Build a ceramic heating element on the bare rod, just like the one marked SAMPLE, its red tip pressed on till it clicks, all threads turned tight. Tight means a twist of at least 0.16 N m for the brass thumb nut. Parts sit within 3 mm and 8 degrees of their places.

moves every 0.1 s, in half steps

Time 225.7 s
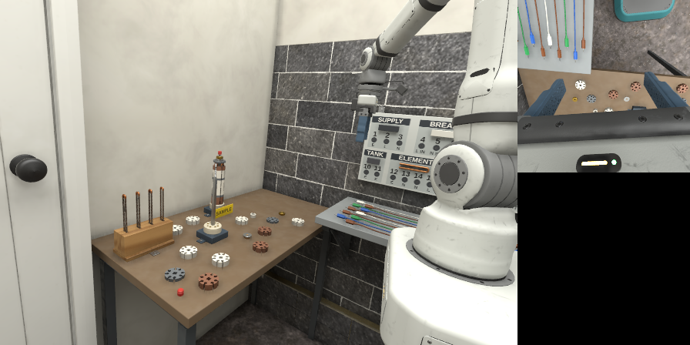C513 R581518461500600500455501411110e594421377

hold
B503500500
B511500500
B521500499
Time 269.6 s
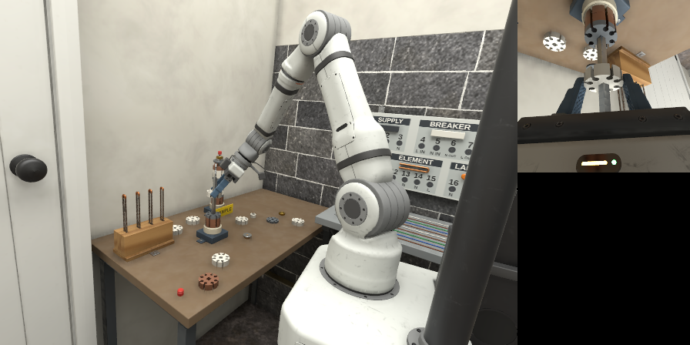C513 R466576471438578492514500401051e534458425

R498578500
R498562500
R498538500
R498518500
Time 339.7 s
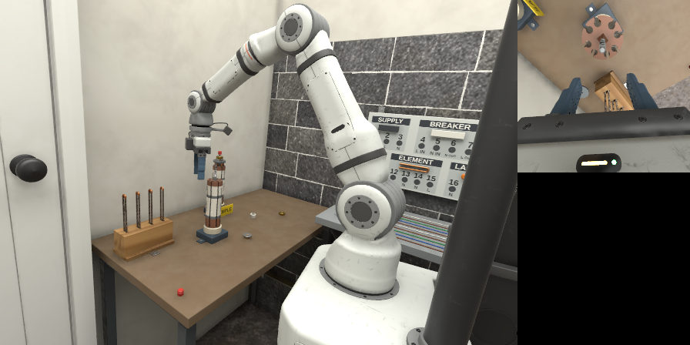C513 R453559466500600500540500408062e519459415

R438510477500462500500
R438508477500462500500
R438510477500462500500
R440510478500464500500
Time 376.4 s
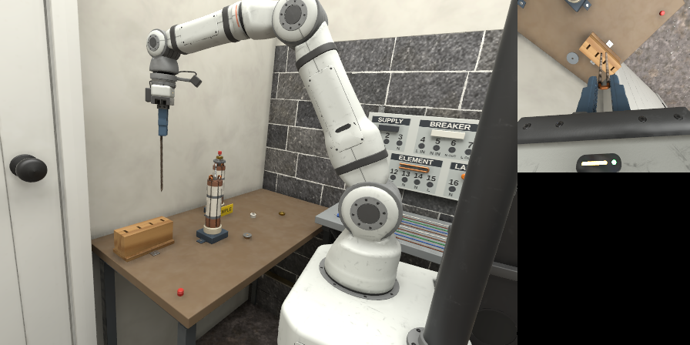C513 R434525444499600500515500401017e517456403

R537486519500536500500
R537486517500536498500
R537486517500536498500
R537488519500536500500
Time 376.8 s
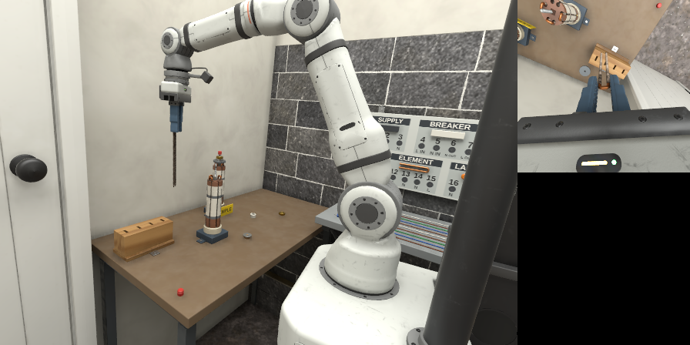C513 R442522448500600500488500401017e523454403

R539488519500536500500
R539486519500536500500
R537488517500536498500
R537486519500536498500
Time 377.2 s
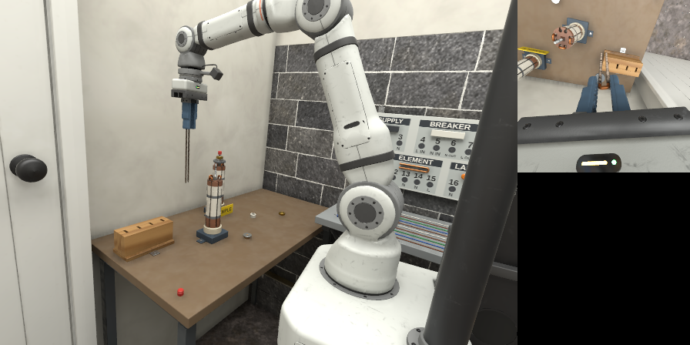C513 R451519452500600500461500408017e528451402

R537488519500536500500
R535488517500534500500
R526490512500526500500
R517494508500518500500
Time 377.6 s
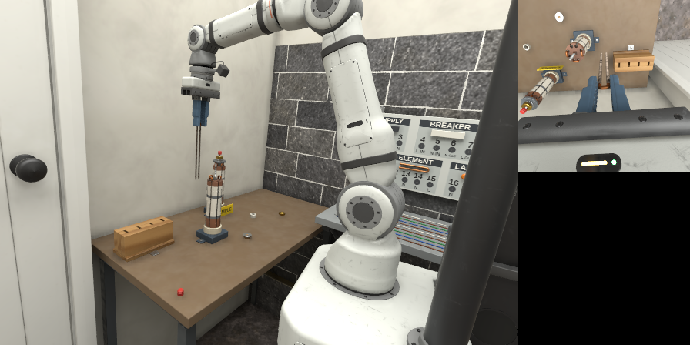C513 R457517456499600500442499419017e533450402

hold
hold
hold
R514500512
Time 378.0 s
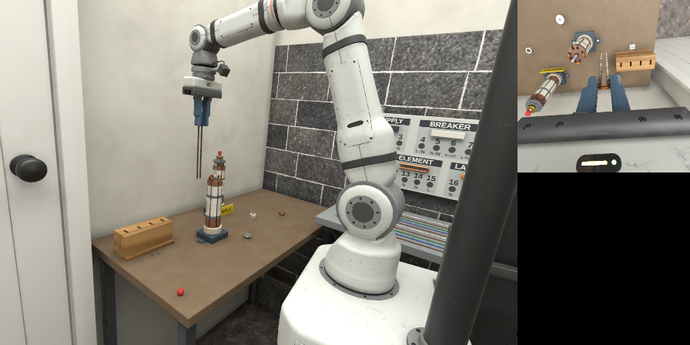C513 R458517456499600500440499420017e533450402

R530502524502500500500
R544504536
R549506543502498500500
R546506542
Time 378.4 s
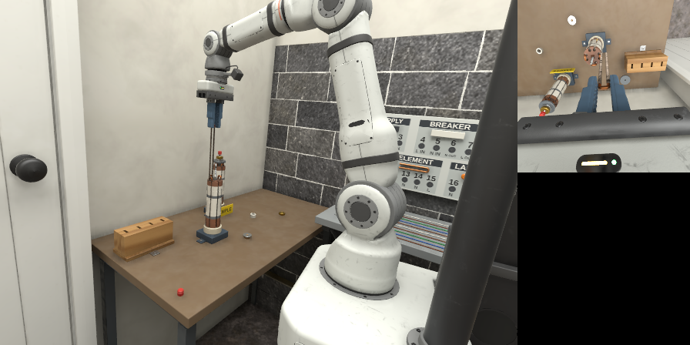C513 R467518464499600501440500420017e537449402

R541506534
R525506521
R512508510
R503510504
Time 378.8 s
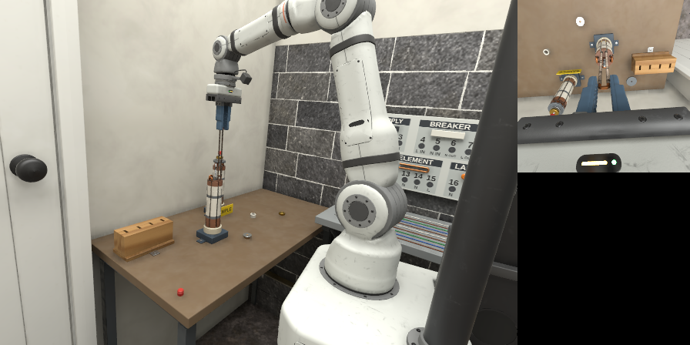C513 R472520468500600501441501420017e539449403

R500512500500500502500
R500512500
R502510500
hold
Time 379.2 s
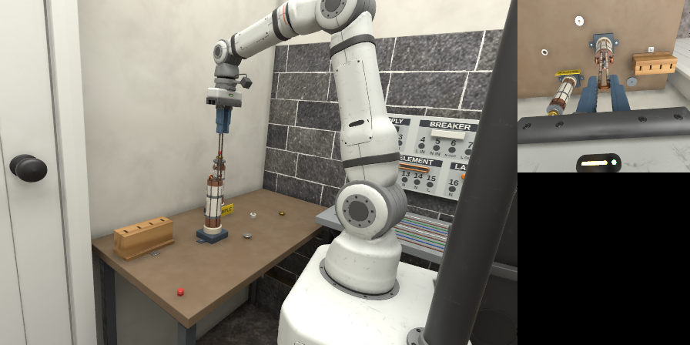C513 R472522468499600501441500420017e539449403

hold
hold
R500514500
R500532500
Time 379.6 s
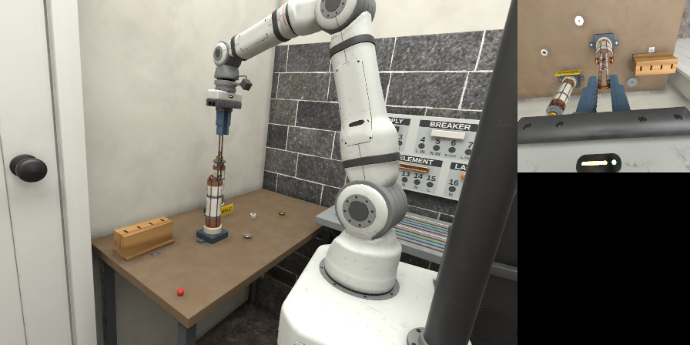C513 R472525468499600501441500420017e539449403

R500550500
R500564500
R500576500
R500582500
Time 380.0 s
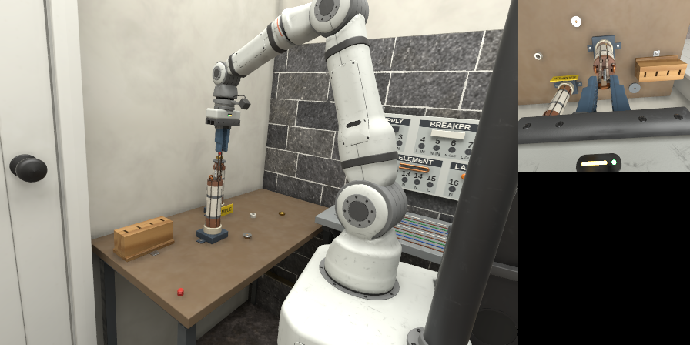C513 R472539468499600501441500419017e536450406

R502584500
R502582498
R500572500
R500560500
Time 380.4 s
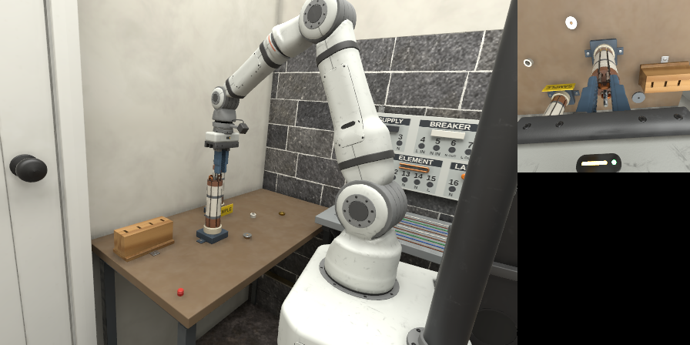C513 R472556468499600501441500419017e532452410

R500540500
R502520500
R500510500
R500506500
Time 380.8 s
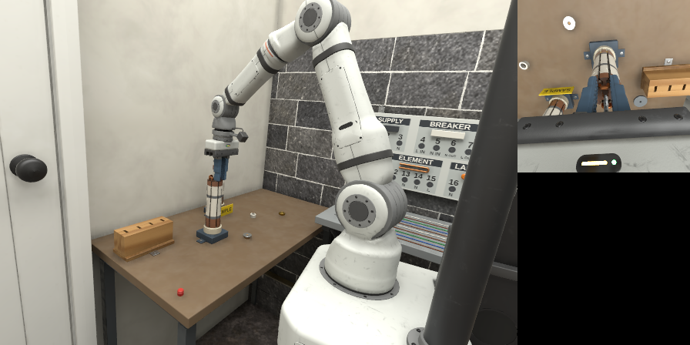C513 R472561468499600501441500419017e530454412

R500504500
hold
hold
R500500500500500498523
R500498500
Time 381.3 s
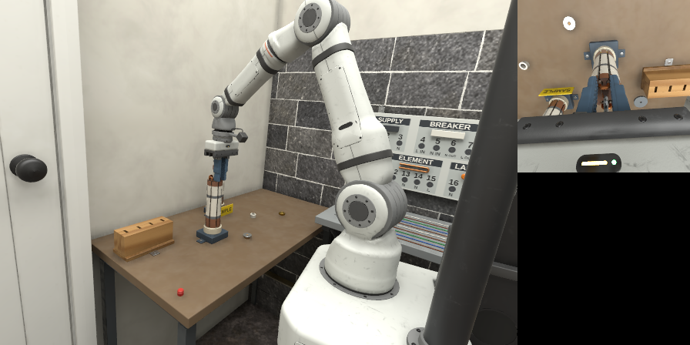C513 R472561468499600501441500419017e530454412

R500498500500500500500
R500494500
R502482500
R503470504
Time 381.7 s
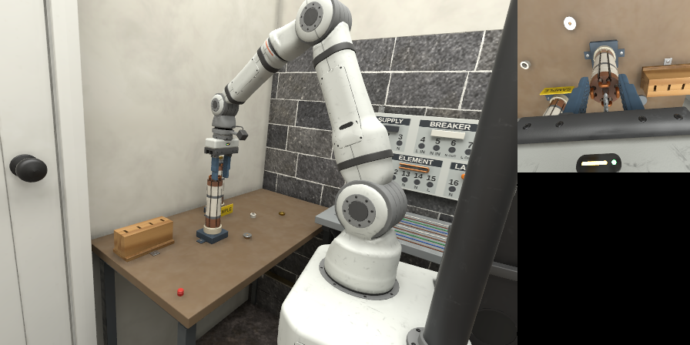C513 R472559468499600501441500419040e530453411

R516470530
R533482560
R542508581
R547532584
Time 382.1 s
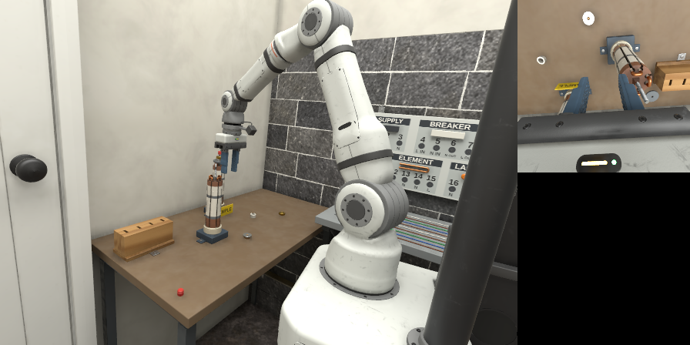C513 R480557482499600501441500419040e532454416

R546550580
R543560577
R539568573500500498500
R536574568
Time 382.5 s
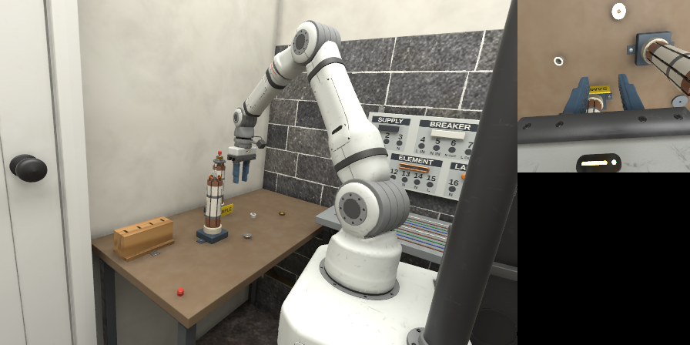C513 R489571498500600500441500419040e530461429

R536578566
R535578564
R535580562
R535580562
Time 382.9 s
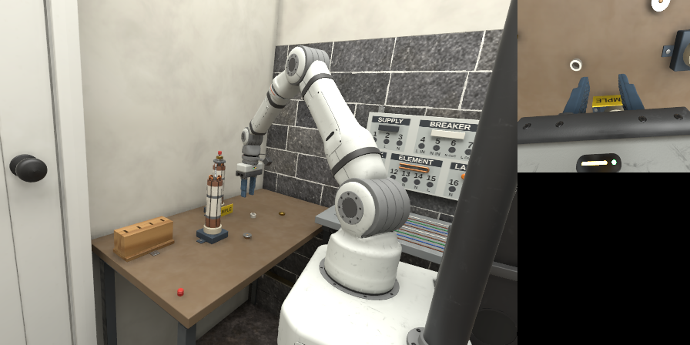C513 R497588512500600500441500419040e529472444

R535578562
R533574558
R525558545
R516538528
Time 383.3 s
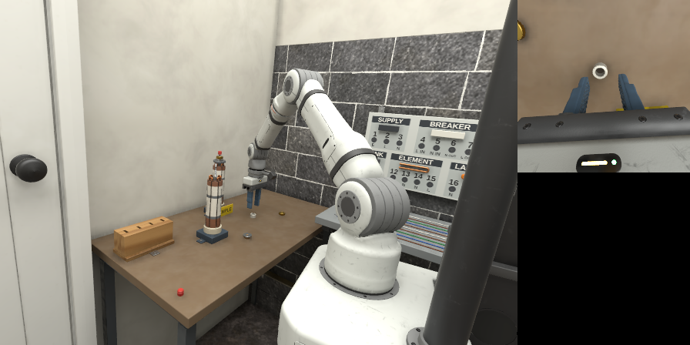C513 R503603523500600500441500419040e530484456

R508516513
hold
hold
hold
hold
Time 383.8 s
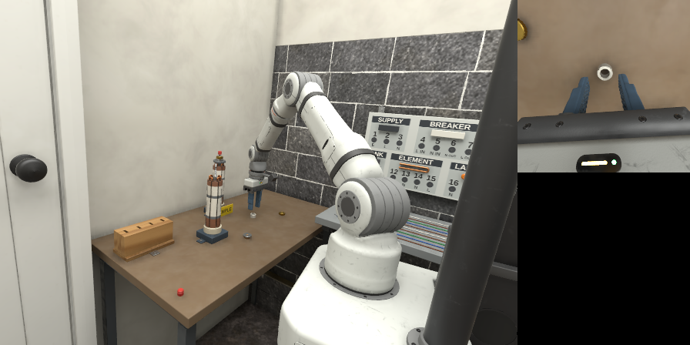C513 R503604524500600500441500419040e530485457

R500510498
R500522498
R500528498
R500528498
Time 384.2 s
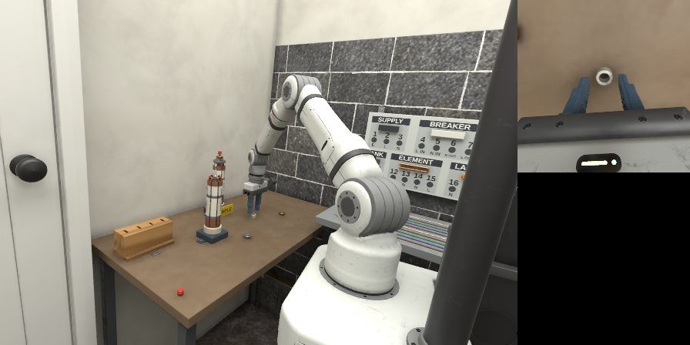C513 R503609523500600500441500419040e529487459

R500522498
R500512500
R500504500
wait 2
R500500500500500500476
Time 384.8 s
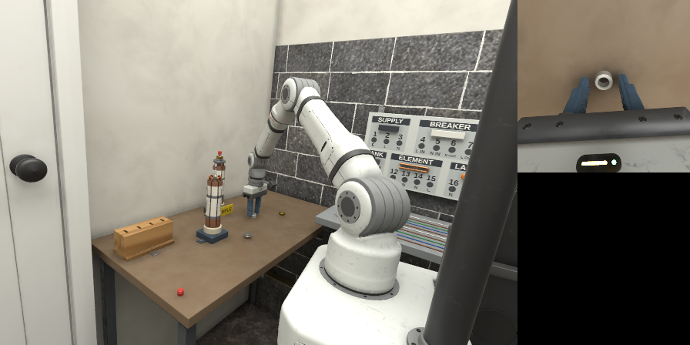C513 R503611523500600500441500419040e529489460

hold
hold
hold
hold
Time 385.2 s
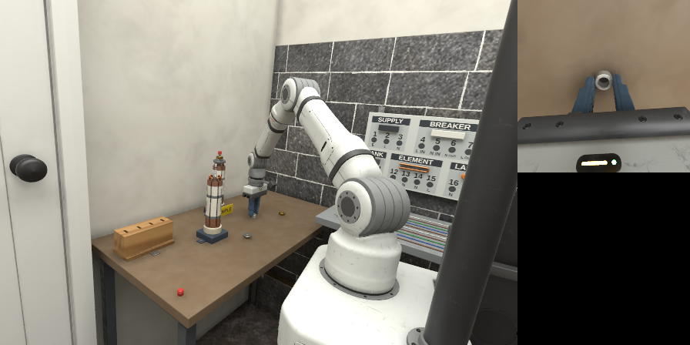C513 R503611523500600500441500419024e529489460

hold
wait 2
R500484500500500500490
R500464498
R495434493
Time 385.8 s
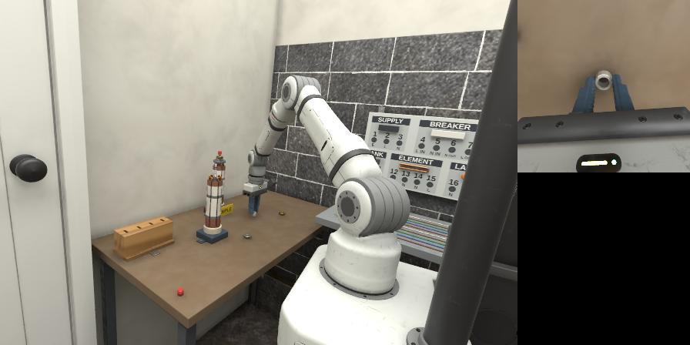C513 R503608523500600500441500419023e529487458

R490412487
R487402482
R484402476
R478404471
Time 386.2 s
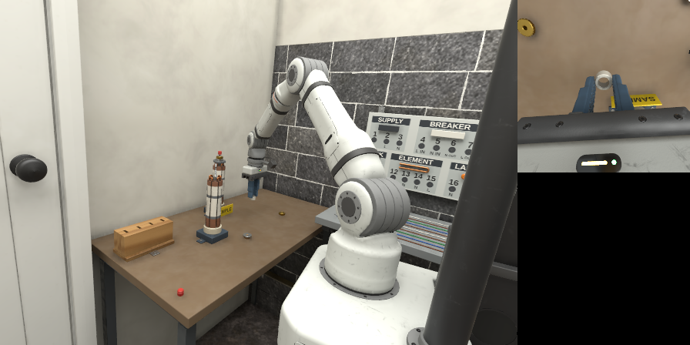C513 R501588519500600501441500419023e531476449

R472406464498498498500
R467412456
R462418449
R457426444
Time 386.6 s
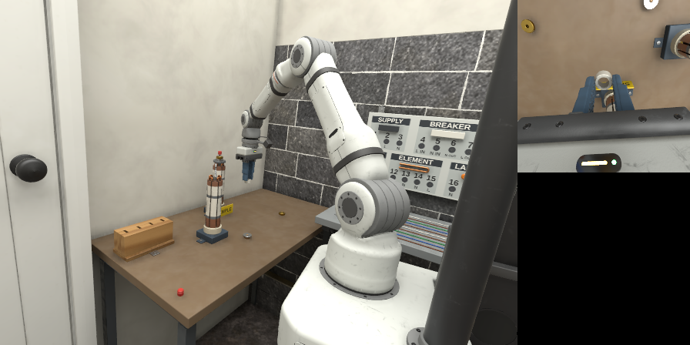C513 R493568510501600500441500419023e531466437

R455434438
R450442433
R447448427
R445452425
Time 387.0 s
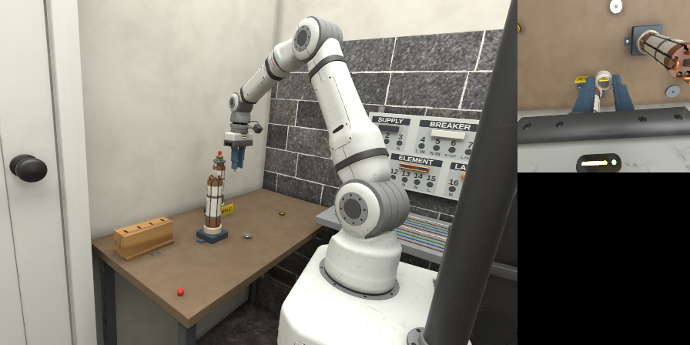C513 R483555496501600500441501419023e531459425

R445454425
R447454427
R450458431
R462468447
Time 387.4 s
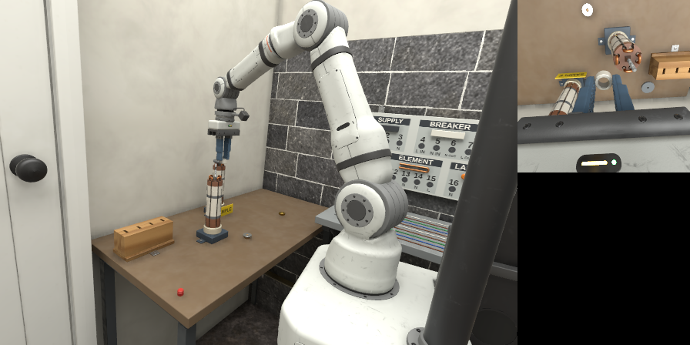C513 R471545480501600500441501419023e530455415

R475478467
R488490486
hold
R500500498
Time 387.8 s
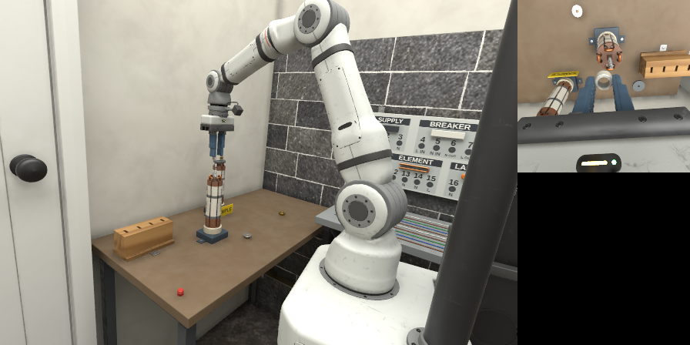C513 R467543475500600500441500419023e529454413

hold
R502500498
R502502488
R503506479500500502500
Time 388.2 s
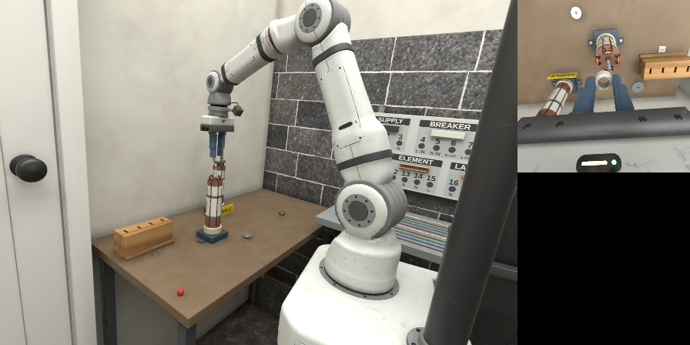C513 R468543473500600500441500419023e530454412

R501512482
R503524490
R499540496
R500550498
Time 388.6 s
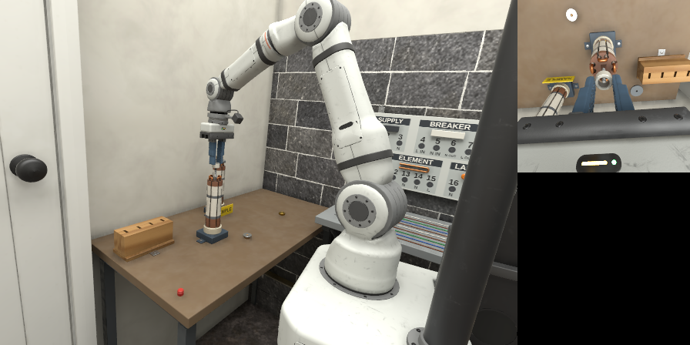C513 R468550471500600500441500419023e530453412

R500544500
R500532500
R500522500
R500516500
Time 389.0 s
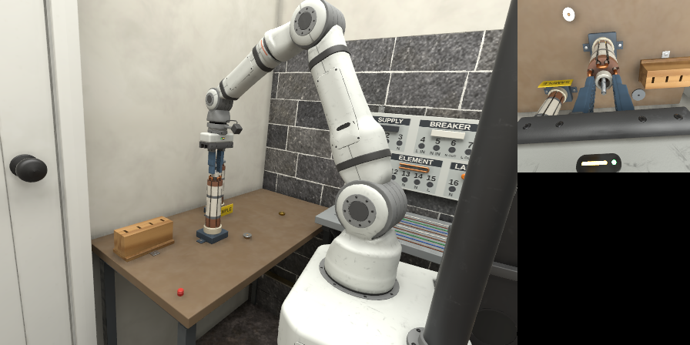C513 R468556471500600500441500419023e528455414

R502510500
R502508500
hold
hold
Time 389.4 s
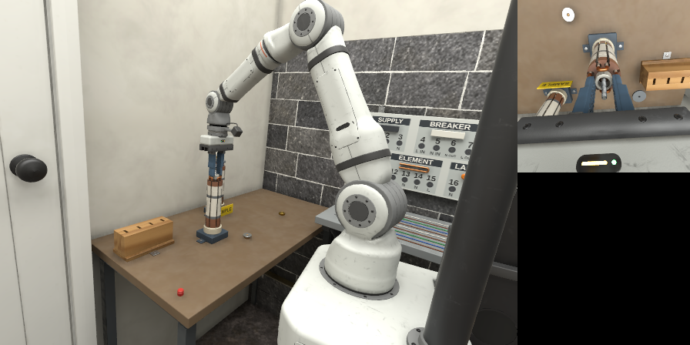C513 R468558471500600500441500419023e527455414

hold
R500498500500500500540
R500498500500500500540
R500498500500500500540
R500494500500500500536
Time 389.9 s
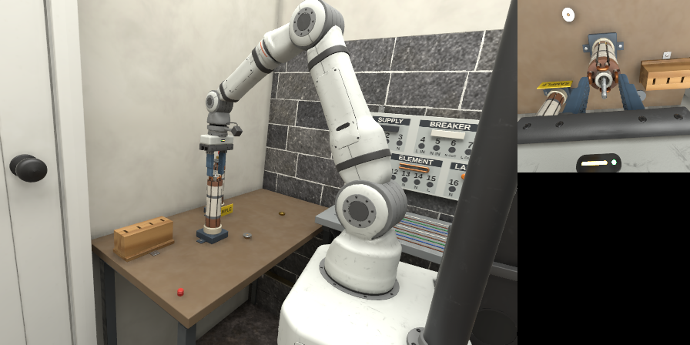C513 R468558471500600500441500419045e527455414

R500484500
R498470500
R494446501
R484438500
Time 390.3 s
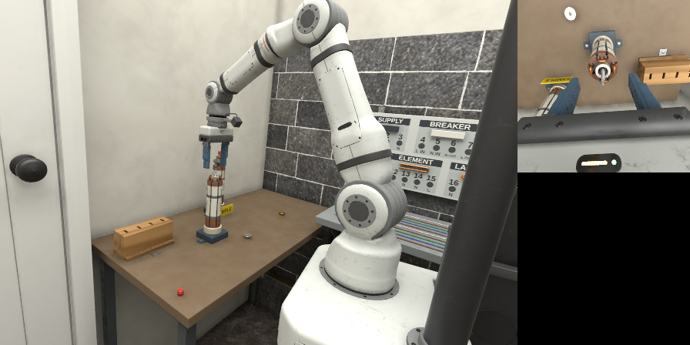C513 R467549472499600500441500419067e529454412

R458482502
R434540506
R422570505
R424572505
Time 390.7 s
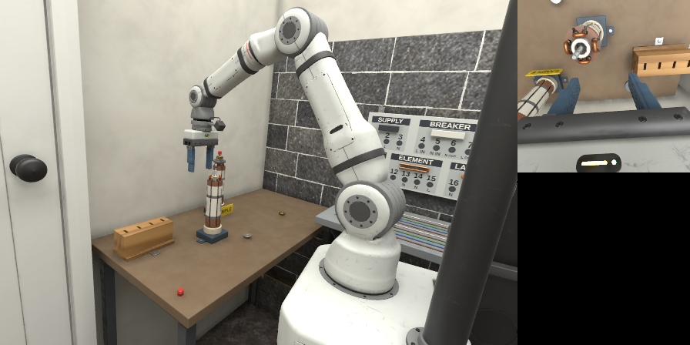C513 R453557472500600500441500419067e520459417

R428570504
R428574504
R430576504
R432576504
